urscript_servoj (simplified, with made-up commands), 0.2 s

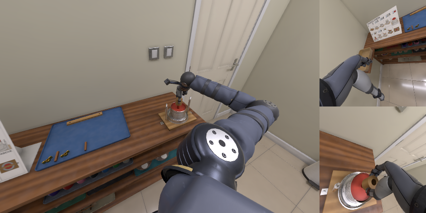R joints 106 120 -98 115 54 -78 59, 296 -651 1024, 0 0 -100, 46 -89 0, 36, tips 15 20 124, 23 69 125, 6 72 125, -10 43 56, -22 42 51. L joints 67 121 -34 120 113 -77 11, 310 461 1235, 0 0 -100, -100 0 0, 96, tips 15 12 123, 21 -106 124, 4 -106 125, -13 -107 122, -28 -104 102. Torso joints 719. Base. Head -59 39. Camera 95 -73 1442, 41 -67 -63, -85 -52 0
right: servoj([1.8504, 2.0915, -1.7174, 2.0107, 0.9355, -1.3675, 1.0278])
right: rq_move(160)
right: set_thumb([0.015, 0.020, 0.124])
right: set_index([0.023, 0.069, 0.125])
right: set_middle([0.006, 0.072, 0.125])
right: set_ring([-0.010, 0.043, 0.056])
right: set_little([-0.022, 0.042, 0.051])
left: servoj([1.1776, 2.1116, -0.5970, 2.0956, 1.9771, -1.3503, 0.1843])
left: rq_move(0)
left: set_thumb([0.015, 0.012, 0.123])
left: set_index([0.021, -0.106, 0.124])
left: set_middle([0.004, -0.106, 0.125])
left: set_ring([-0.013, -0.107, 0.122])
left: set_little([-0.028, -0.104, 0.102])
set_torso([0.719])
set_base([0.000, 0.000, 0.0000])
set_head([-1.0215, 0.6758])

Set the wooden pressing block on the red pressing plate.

right: servoj([1.8393, 2.0961, -1.7574, 2.0092, 0.9133, -1.3260, 1.0518])
right: rq_move(200)
right: set_thumb([0.016, 0.037, 0.121])
right: set_index([0.023, 0.062, 0.123])
right: set_middle([0.006, 0.063, 0.123])
right: set_ring([-0.011, 0.042, 0.056])
right: set_little([-0.021, 0.042, 0.051])
set_base([0.000, 0.000, 0.0002])
